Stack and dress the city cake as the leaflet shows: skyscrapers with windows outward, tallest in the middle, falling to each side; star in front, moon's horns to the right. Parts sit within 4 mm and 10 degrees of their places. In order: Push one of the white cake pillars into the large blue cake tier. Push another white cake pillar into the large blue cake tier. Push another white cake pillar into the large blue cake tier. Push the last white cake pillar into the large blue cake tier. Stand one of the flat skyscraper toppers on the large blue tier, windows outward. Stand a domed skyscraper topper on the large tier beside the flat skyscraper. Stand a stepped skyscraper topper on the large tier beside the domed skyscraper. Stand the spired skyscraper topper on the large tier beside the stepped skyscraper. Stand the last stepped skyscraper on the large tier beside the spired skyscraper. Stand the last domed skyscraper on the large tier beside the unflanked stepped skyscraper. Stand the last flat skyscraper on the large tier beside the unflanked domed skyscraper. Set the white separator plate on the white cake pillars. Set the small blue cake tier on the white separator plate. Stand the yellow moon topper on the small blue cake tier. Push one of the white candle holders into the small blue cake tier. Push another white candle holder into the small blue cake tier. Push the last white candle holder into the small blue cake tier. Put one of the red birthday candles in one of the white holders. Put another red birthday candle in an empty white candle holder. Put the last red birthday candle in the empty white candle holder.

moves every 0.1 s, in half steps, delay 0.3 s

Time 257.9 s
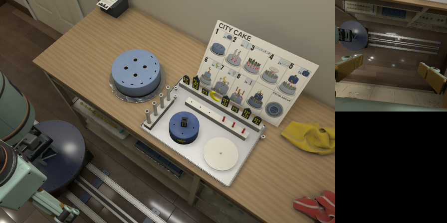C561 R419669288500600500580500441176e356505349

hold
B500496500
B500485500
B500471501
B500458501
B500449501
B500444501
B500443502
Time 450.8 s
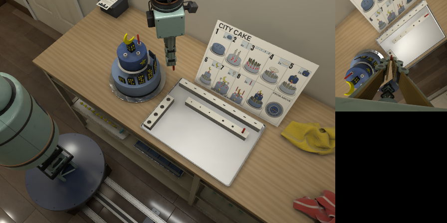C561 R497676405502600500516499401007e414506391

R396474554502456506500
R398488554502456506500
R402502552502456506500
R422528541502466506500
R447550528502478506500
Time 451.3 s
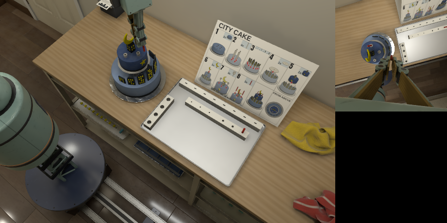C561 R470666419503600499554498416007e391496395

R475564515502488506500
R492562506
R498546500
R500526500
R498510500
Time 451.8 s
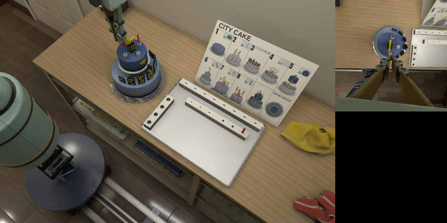C561 R453674428501600499574498433007e387496400

hold
hold
hold
R500504498
R500508498
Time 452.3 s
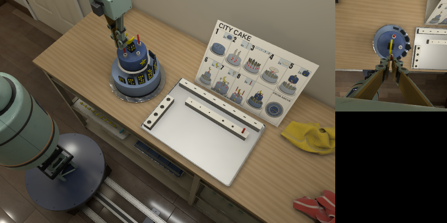C561 R453681428500600499574500433007e393498402

R500510498
R500510500
R500510500
R500510500
R500510500
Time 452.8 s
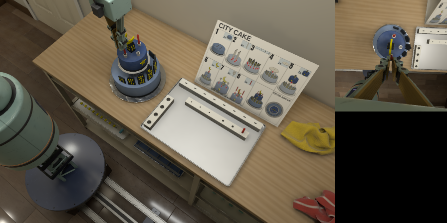C561 R453683428500600500574500433007e394499403

R500510500
R500510500
R500510500
hold
hold
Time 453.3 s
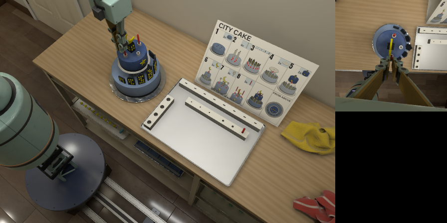C561 R453685428500600500574500433007e397500404

hold
hold
R500500500500500500510
hold
hold
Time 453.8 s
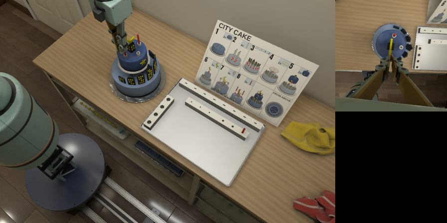C561 R453687428500600500574500433007e398500404

hold
hold
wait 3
R500478500
R500452500
R504422496
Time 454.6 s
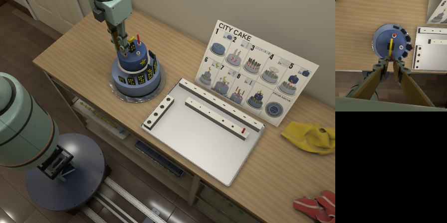C561 R452687428500600500574500433017e398500404

R514410493500498500500
R543420476500492502500
R574442457500486502500
R604480444500480502500
R617506436498478502500
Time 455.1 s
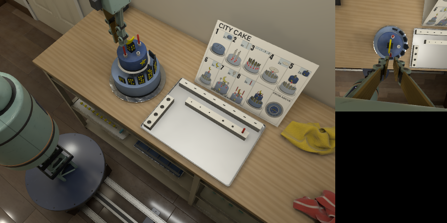C561 R455670427501600500575499434017e384494397

R621528433498478500500
R621538431498478498507
R617546430498478496500
R617552434496478494500
R615556436496478494500
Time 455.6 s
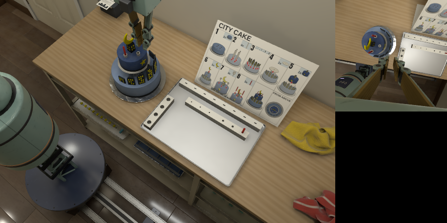C561 R479667413498600501585502447017e399499392

R613558436496480494500
R613562436498480494500
R613566436498480494500
R611568436498478492500
R608570438498480492500
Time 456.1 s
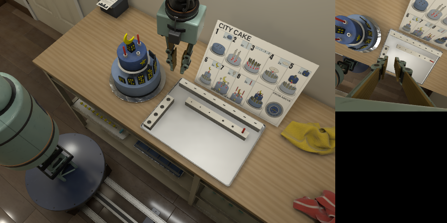C561 R509680396497600501594503465024e427514386

R608572438498480494500
R608574438498480494500
R606578440498480494500
R604578442498480492500
R600578444498482492500
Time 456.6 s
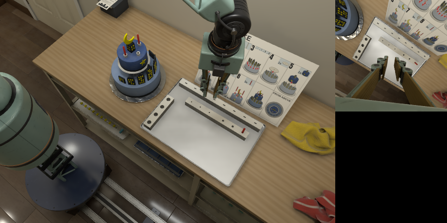C561 R538697380497600501599503483024e452534378

R592578448498484492500
R572568459498486492500
R553556470498490492500
R531538481498494492500
R516526491
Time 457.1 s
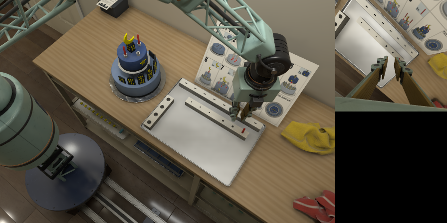C561 R564716365497600501600503500024e473561369

R504514498
R502506500498500496500
R500500500
hold
R500502500
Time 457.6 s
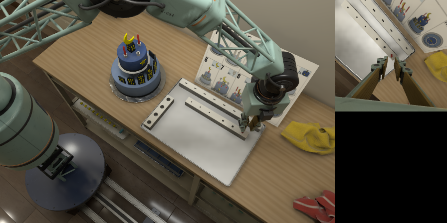C561 R572726361499600501600501506024e478570367

R500516500
R502532498
R502542498
R500540500
R498530500
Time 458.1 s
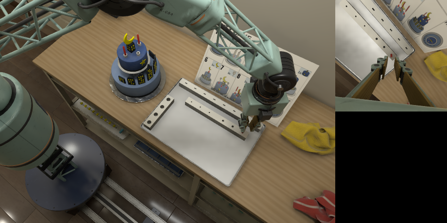C561 R572727361500600500600500506024e478570367

R500518500
R500506500
hold
R500500500
R500500500500500500483
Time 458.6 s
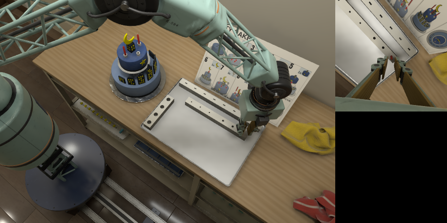C561 R572735360500600500600500506024e481576366

hold
R500500500
hold
hold
hold
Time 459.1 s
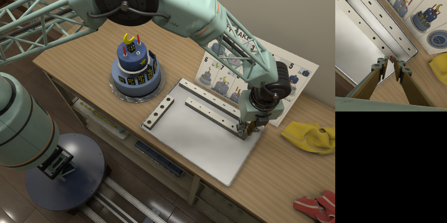C561 R572736360500600500600500506017e481576367

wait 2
R500480500
R498456502
R490430508500498500500
R475420517500494500500
R449416534500488502500
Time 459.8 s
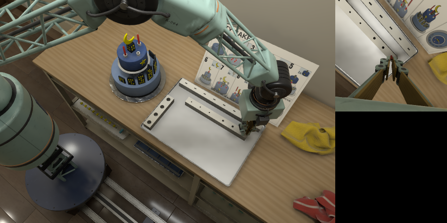C561 R572733360500600500600500506007e481575367

R424418549500484502500
R412428561500482502500
R405436564500480504500
R401442566500478506500
R399446566500478506500
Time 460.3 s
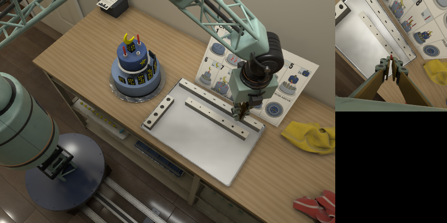C561 R560712369502600500599498515007e469555371

R397450568502478506500
R399454568502478506500
R399458568502478506500
R397458570500478506500
R395460570500478506500
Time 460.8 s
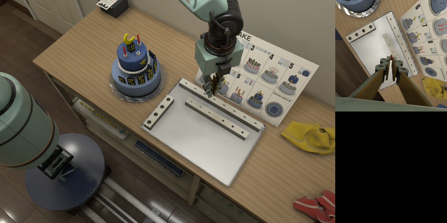C561 R534698386503600500594498534007e450532381

R395462570502478506500
R395466570502478506500
R395468570502476506500
R393472572502476506500
R395474570502478506500
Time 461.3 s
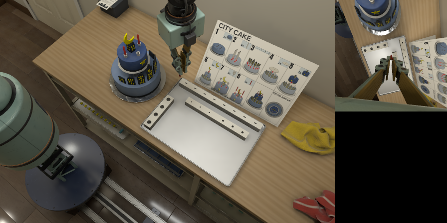C561 R506687404503600499585498552007e429516391

R401480568502478506500
R408486562502480506500
R424494549502484506500
R444500538502488506500
R469508523
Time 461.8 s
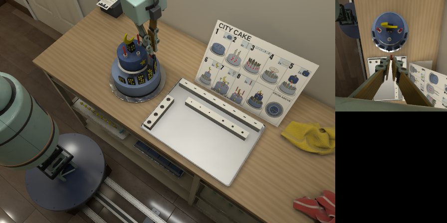C561 R477680424503600499572499570007e405503401

R485512513504496506500
R494510504
hold
hold
hold
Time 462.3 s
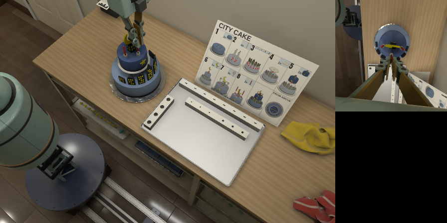C561 R469681430501600500567500574007e402502404

hold
R500504500
R500510500
R500512502
R500510502
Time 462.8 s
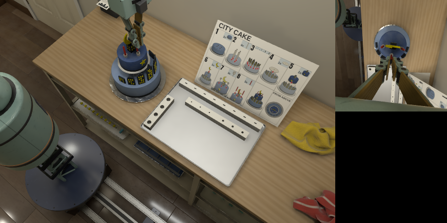C561 R468681430500600500567500574007e403502403

R500508500
R500510498
R500512500
R500512500
R500510500
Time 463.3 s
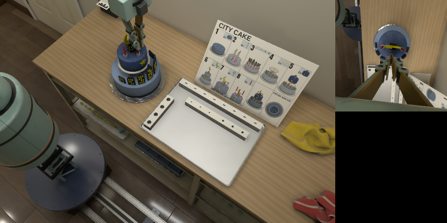C561 R469684430500600500567500574007e405503404

R500506500
hold
hold
hold
R500500500500500500510
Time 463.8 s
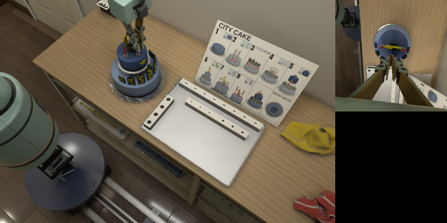C561 R468687430500600500567500574007e407505405

hold
hold
hold
hold
hold
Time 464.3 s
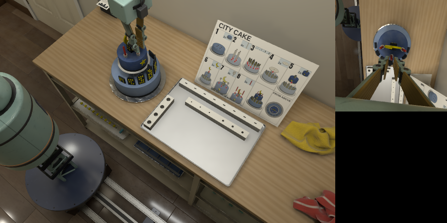C561 R468687430500600500567500574017e407505405

R506480494
R514456489
R531430473
R548418458498500500533
R562414444
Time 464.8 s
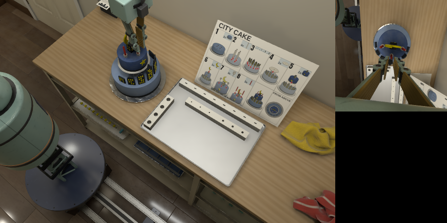C561 R469684429500600500567500574017e406504404

R566416439
R562432446
R548448458
R531468471
R519482483
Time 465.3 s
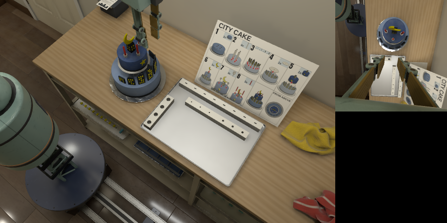C561 R483662417500600501567500574050e399499394

R508494492
hold
hold
hold
hold
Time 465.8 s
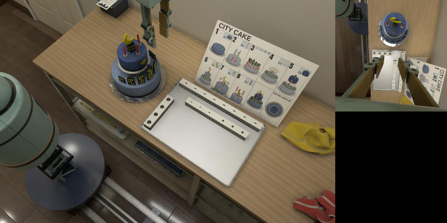C561 R489656412499600500567500574050e399499391

hold
hold
hold
hold
hold
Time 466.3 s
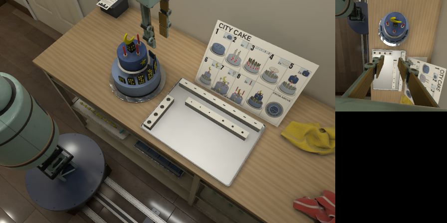C561 R489656412500600500567500574050e399499391

hold
hold
hold
hold
hold
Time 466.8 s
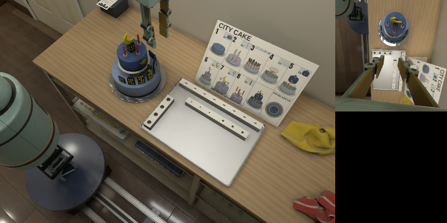C561 R489656412500600500567500574050e399499391

done
